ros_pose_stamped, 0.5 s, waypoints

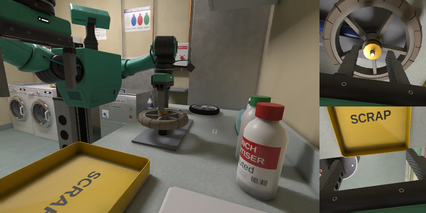R 420 -552 217, 0 0 -100, 0 -100 0, 110. L 552 -217 121, 0 0 -100, -1 -100 0, 47. Base. Camera 710 -753 248, -30 93 -22, 95 31 2
right_pose: {position: {x: 0.4199, y: -0.5524, z: 0.2174}, orientation: {x: -1.000, y: 0.000, z: 0.001, w: 0.001}}
right_gripper: {position: 0.1100}
left_pose: {position: {x: 0.5520, y: -0.2169, z: 0.1208}, orientation: {x: -1.000, y: 0.003, z: -0.001, w: 0.001}}
left_gripper: {position: 0.0468}
base: {forward: 0.0000, left: 0.0000, turn_left: 0.000}

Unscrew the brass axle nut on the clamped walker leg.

right_pose: {position: {x: 0.4199, y: -0.5522, z: 0.2175}, orientation: {x: -1.000, y: 0.000, z: 0.001, w: 0.001}}
left_pose: {position: {x: 0.5512, y: -0.2169, z: 0.1094}, orientation: {x: -1.000, y: 0.004, z: -0.004, w: -0.001}}
